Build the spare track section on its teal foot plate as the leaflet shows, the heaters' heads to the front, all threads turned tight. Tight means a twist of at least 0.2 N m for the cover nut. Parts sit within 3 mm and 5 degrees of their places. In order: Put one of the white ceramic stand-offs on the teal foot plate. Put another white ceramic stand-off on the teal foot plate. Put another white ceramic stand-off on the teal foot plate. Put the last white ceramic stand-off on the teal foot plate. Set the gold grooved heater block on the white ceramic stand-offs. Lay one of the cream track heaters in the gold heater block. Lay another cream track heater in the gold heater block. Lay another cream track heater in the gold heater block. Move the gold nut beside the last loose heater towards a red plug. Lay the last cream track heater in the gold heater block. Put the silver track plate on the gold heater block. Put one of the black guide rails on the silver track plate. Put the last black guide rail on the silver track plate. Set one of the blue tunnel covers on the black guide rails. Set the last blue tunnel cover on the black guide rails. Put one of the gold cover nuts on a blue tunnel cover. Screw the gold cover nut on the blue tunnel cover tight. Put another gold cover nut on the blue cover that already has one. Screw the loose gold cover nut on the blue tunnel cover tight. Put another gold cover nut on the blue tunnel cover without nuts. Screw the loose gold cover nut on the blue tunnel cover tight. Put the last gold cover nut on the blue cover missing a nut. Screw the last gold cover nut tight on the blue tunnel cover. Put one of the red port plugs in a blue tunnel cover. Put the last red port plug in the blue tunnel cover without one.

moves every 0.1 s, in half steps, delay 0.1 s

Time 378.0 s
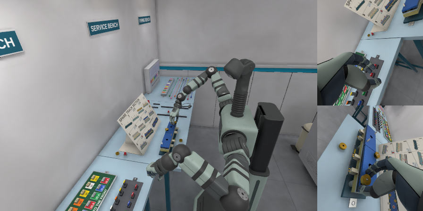C528 R522688526500600499439500421031t512518604i520561605m505561605r491534555e595603562 L486670389499600500575501434024t513479604i519443605m505443605r492466555e554638336

R504500500500442500500i501499500
R504500500500472500500
hold
hold
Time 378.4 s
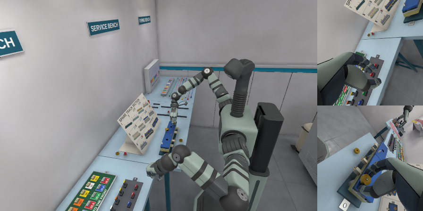C528 R522688526500600499471499404030t512518604i520560605m505561605r491534555e587603559 L486670388499600500575501434024t513479604i519443605m505443605r492466555e554638335

hold
R503500503e500506506
Rt500501500i499498500m500499500
R503498503t500504500i499495500m500496500
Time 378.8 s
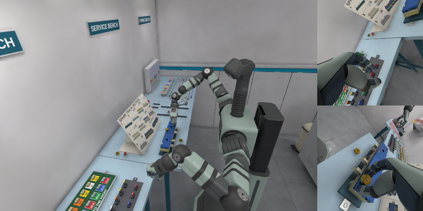C528 R522688526500600499470499404030t512518604i520560605m505561605r491534555e588604560 L486670388499600500575501434024t513479604i519443605m505443605r492466555e554638335

hold
Rt500504500i500495500m500496500
Rt500503500i500499500m500496500
Rt500503501m500496501
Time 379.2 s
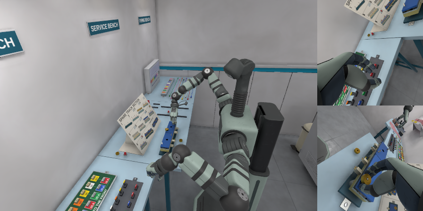C528 R522687526500600499470499405022t512522604i520556606m505557605r491534555e588604560 L486670388499600500575501434024t513479604i519443605m505443605r492466555e554638335

R502500501t500498500m500496500
Rt501504499i500496499m500498499
Rt502515495i499491497m500494496r500500498
Rt503525491i498486496m499489495
R504498501500504500500t503526490i498486495m499488495r500500497
R504498501500520500500i498485495
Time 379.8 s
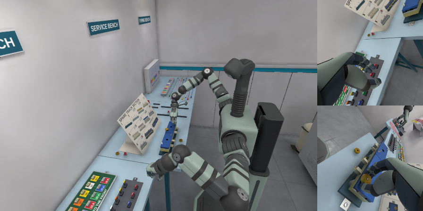C528 R522688526500600499470500405017t512524604i520554605m505553604r491534553e588604560 L486670388499600500575501434024t513479604i519443605m505443605r492466555e554638335

R502498501500538500500t504525490r500500498
R502498501500556500500r500500498
R504498501500570500500r500500498
R504498501500576500500
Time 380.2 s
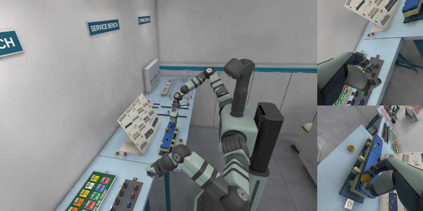C528 R522688526500600499446500416016t512524604i520554605m504553604r491534551e593604562 L486670388499600500575501434024t513479604i519443605m505443605r492466555e554638335

R503500499500576500500r500501498
R503500499500576500500
R502498501500578500500
R502498501502578501500r500501498
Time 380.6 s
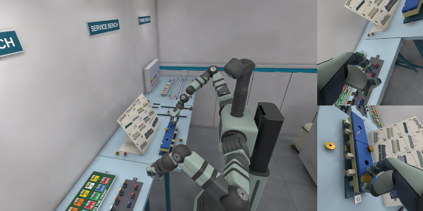C528 R522688526500600499409500459016t511524604i520554605m504553604r491535549e598601562 L487669389499600500575501434024t513479604i519443605m505443605r492466555e554638335

R501500498502576501500e459456440
R501500498500576500500
R501498498498578499500
R501498498500578500500
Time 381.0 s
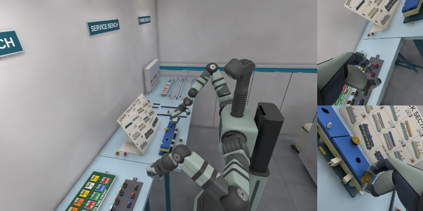C528 R522688526500600499403501523016t509525604i520553605m504553605r491536547e587589543 L486670388499600500575501434024t513479604i519443605m505443605r492466555e554638336

R498498499500576500500t508526490r500501500
R498498499499566502500
R500498500499552502500t511526490m500488495
R500498500497530501500
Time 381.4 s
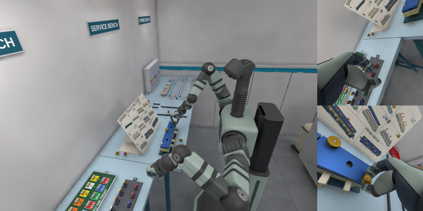C528 R522688526500600500424500565016t507524604i520552605m504554605r491536547e578585527 L486670388499600500575501434024t513479604i519443605m505443605r492466555e554638336

hold
Rt513526489
hold
R500498500500504500500
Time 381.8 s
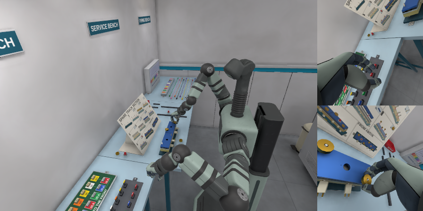C528 R522688526500600500433500574016t507524604i520552605m505554605r491536547e576585522 L486670389499600500575501434024t513479604i519443605m505443605r492466555e554638336

R498500499500520500500
R498498499498536499500t513527489
R498498499497542501500
R497500501497542501500
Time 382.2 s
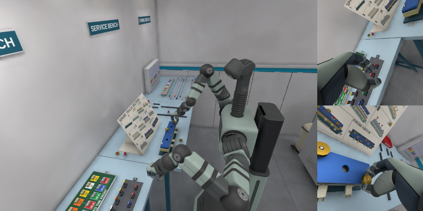C528 R522688526500600500446500584016t508524604i520552605m505554605r491536547e572586517 L487670388499600500575501434024t513479604i519443605m505443605r492466555e554638336

R498498499497526501500
R498498499500510500500t515528489i497486495
hold
R498498499497502501500
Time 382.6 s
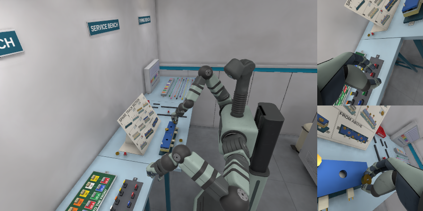C528 R522688527500600501460500592016t508524604i520552605m505554605r491536547e571587514 L486670388499600500575501434024t513479604i519443605m505443605r492466555e554638336

hold
Rt513521492i498489496m500490496
Rt505507499i499496499m500497499
Rt500499500i500501500m500501500
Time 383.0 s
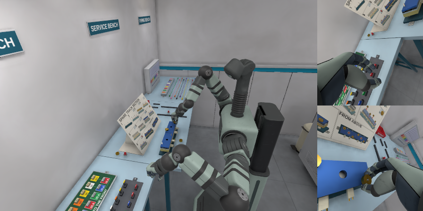C528 R522688527500600500460500592017t508523604i520553605m505554605r491536547e571587514 L486670388499600500575501434024t513479604i519443605m505443605r492466555e554638336

R500500500
Rt501500500i500501500
Rt502500500i500501500m500501500
Rt502498500i500503500m500503500
Rt503494500i500507500m500507500r500499502
